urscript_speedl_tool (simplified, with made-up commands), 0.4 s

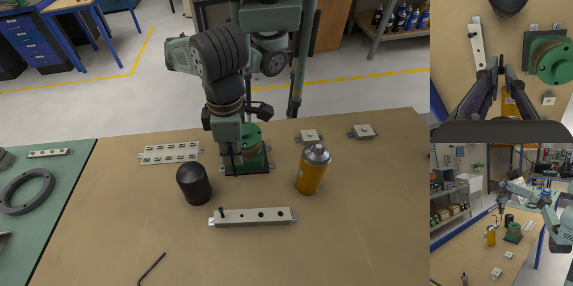R -20 401 306, -1 100 -2, 7 2 100, 10. Base. Camera 600, -11 75 65, 99 15 0

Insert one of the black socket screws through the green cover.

speedl(in_tool([0.035, 0.236, -0.073, -0.01, 0.00, 0.12]), a=5)
rq_move(254)
set_base([0.000, 0.000, 0.000])
